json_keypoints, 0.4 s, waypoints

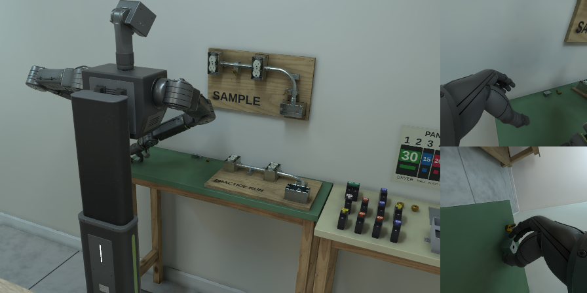R 356 191 897, 47 15 -87, -31 95 0, 34, tips 12 16 105, 20 63 105, 5 63 105, -8 34 55, -18 32 50. L 432 219 1067, 7 -71 -70, -99 3 -14, 64, tips 13 -1 104, 18 -78 105, 3 -77 105, -11 -78 102, -23 -79 90. Base. Camera -1200 -922 1717, 86 37 -36, 40 -91 3
{"right": {"points": [299.4, 172.9, 1001.5, 364.7, 165.6, 897.5, 348.1, 217.2, 897.5], "thumb": [12.4, 15.9, 104.5], "index": [20.0, 62.5, 105.5], "middle": [5.1, 62.9, 105.2], "ring": [-8.3, 33.9, 55.4], "little": [-18.1, 32.3, 49.7]}, "left": {"points": [423.4, 304.5, 1151.4, 390.6, 220.5, 1061.6, 474.0, 217.8, 1073.3], "thumb": [12.5, -0.7, 104.3], "index": [17.7, -77.7, 105.3], "middle": [3.1, -77.4, 105.1], "ring": [-10.7, -78.4, 101.8], "little": [-23.3, -79.2, 90.2]}, "base": [0.0, 0.0, 0.000]}

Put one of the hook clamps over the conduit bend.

{"right": {"points": [299.3, 172.9, 1001.8, 362.5, 172.1, 897.8, 350.2, 210.7, 897.9], "thumb": [12.4, 23.7, 104.5], "index": [20.0, 54.0, 105.5], "middle": [5.0, 55.8, 105.2], "ring": [-8.3, 34.0, 54.9], "little": [-18.1, 32.6, 49.0]}, "left": {"points": [423.3, 304.6, 1151.4, 390.6, 220.7, 1061.7, 473.8, 217.9, 1073.3], "thumb": [12.4, -0.8, 104.3], "index": [17.6, -77.5, 105.3], "middle": [3.0, -77.2, 105.0], "ring": [-10.7, -78.7, 101.8], "little": [-23.2, -79.1, 90.8]}}
